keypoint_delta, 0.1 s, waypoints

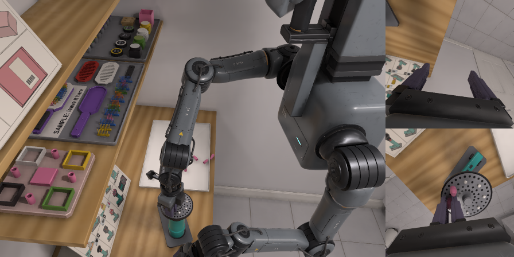R -38 965 629, 0 100 0, 45 0 89, 12. L -11 971 398, -46 88 -12, 13 -6 -99, 94. Base. Camera 1175, 3 67 74, 100 -4 0

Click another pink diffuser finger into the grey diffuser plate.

R503500502504500511492500489 L500499500502502501502502501 B500499500
